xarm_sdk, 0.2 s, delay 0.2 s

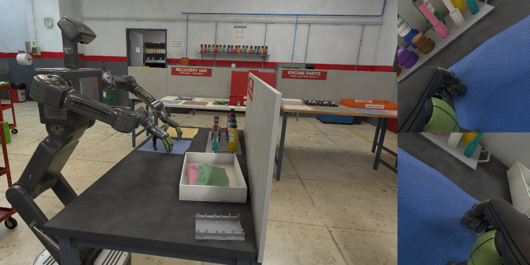R 407 167 16, 3 9 -100, 100 -4 2, 64, tips 15 7 124, 21 86 125, 4 86 125, -13 86 122, -28 87 110. L 411 372 17, 3 -9 -100, -100 3 -3, 64, tips 15 -7 125, 21 -86 125, 4 -86 126, -12 -86 122, -27 -88 109. Base. Camera 765 -1188 481, -12 96 -25, 99 13 4
right.set_servo_cartesian([407.0, 167.1, 16.2, 178.7, -5.1, 88.0])
right.set_gripper_position(568)
right.move_thumb(15.5, 7.2, 124.1)
right.move_index(21.1, 86.2, 125.1)
right.move_middle(4.0, 86.4, 125.0)
right.move_ring(-12.5, 86.1, 121.5)
right.move_little(-27.7, 87.4, 109.7)
left.set_servo_cartesian([410.8, 372.3, 16.9, -178.3, -5.4, -91.6])
left.set_gripper_position(564)
left.move_thumb(15.0, -7.1, 124.7)
left.move_index(21.3, -85.6, 125.2)
left.move_middle(4.4, -85.9, 125.8)
left.move_ring(-12.2, -86.1, 121.9)
left.move_little(-27.2, -88.2, 109.5)
base.move(0.0, 0.0, 0.0)

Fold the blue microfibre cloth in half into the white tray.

right.set_servo_cartesian([406.9, 167.5, 12.4, 178.7, -5.0, 88.0])
right.set_gripper_position(210)
right.move_thumb(17.3, 39.2, 119.5)
right.move_index(20.1, 66.7, 123.8)
right.move_middle(4.0, 74.9, 123.9)
right.move_ring(-12.5, 76.9, 121.5)
right.move_little(-27.7, 78.9, 108.7)
left.set_servo_cartesian([410.3, 372.2, 12.7, -178.1, -5.5, -91.5])
left.set_gripper_position(187)
left.move_thumb(17.0, -40.1, 118.6)
left.move_index(20.2, -65.0, 122.8)
left.move_middle(4.4, -74.2, 123.5)
left.move_ring(-12.2, -77.0, 121.9)
left.move_little(-27.1, -78.4, 109.5)
base.move(0.0, -0.1, 0.0)
